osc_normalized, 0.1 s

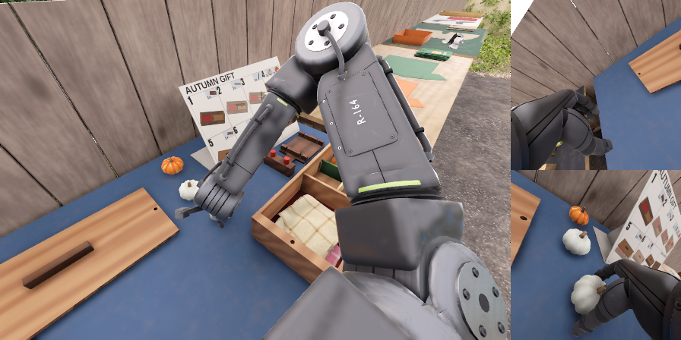R 434 -202 26, 3 -2 -100, 85 -52 4, 79, tips 13 -6 105, 20 86 106, 5 87 106, -8 34 55, -18 33 50. L 282 458 191, 0 0 -100, -92 -40 0, 44, tips 13 -11 105, 17 -67 105, 3 -68 105, -11 -68 102, -24 -70 92. Base. Head -40 43. Camera 115 -52 488, 56 -47 -68, -64 -76 0

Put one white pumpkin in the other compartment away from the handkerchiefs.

[0.000, 0.000, 0.000, 0.000, 0.000, 0.000, -0.75, -0.007, -0.042, -0.007, 0.001, 0.018, -0.004, 0.000, 0.000, 0.000, -0.006, -0.003, 0.008, 0.000, -0.005, 0.008, 0.000, 0.000, 0.000, 0.000, 0.000, 0.000, -0.11, 0.000, 0.000, 0.000, 0.000, 0.000, 0.000, 0.000, 0.000, 0.000, 0.000, 0.000, 0.000, 0.000, 0.000, 0.000, 0.000, 0.000, 0.000, 0.000, 0.000]
